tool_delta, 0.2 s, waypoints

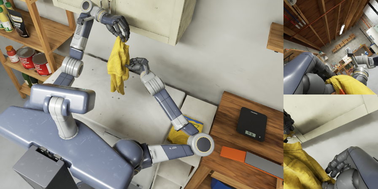R -20 759 814, -80 38 47, 51 0 86, 15, tips 15 30 124, 21 61 126, 4 60 126, -13 59 122, -28 62 110. L -50 630 838, 58 67 -47, -51 75 42, 0, tips 14 -39 124, 23 -51 126, 3 -53 127, -12 -48 122, -28 -49 109. Base. Camera 1211, 4 77 63, 100 -5 0

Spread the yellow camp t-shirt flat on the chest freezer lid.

R500500500500500500490t500505500i500494500m500495500r500494500l500494500 L500500500t505468485i495519491m502511494r500500500l500499500 B500500500
